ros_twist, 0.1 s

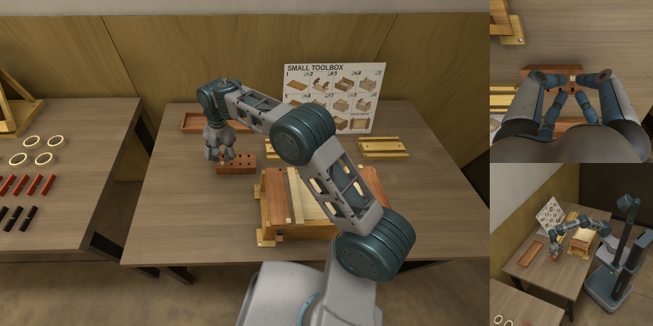R 435 454 916, 0 0 -100, 37 93 0, 28, tips 0 -23 158, 24 0 157, 0 24 157, -23 0 157. Base. Head 22 54. Camera 8 191 1546, 54 22 -81, 37 -93 0

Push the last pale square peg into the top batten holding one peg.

twist: {linear: {x: 0.005, y: 0.006, z: -0.084}, angular: {x: 0.00, y: 0.00, z: 0.00}}
gripper: {position: 0.028}
thumb: {thumb_x: 0.000, thumb_y: 0.000, thumb_z: 0.000}
index: {index_x: 0.000, index_y: 0.000, index_z: 0.000}
middle: {middle_x: 0.000, middle_y: 0.000, middle_z: 0.000}
ring: {ring_x: 0.000, ring_y: 0.000, ring_z: 0.000}
cmd_vel: {linear: {x: 0.000, y: 0.000}, angular: {z: 0.00}}
head: {pan: 0.00, tilt: 0.00}
